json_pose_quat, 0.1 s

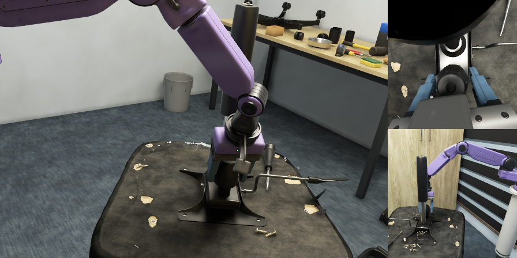R 574 136 802, -11 33 -94, 95 32 0, 61. Camera 580 -610 1247, -11 90 -42, 98 16 10
{"arm": {"position": [0.574, 0.136, 0.802], "rotation": [0.143, -0.575, -0.799, -0.101], "gripper": 0.061}}

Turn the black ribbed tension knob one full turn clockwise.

{"arm": {"position": [0.574, 0.137, 0.802], "rotation": [0.154, -0.453, -0.874, -0.083]}}
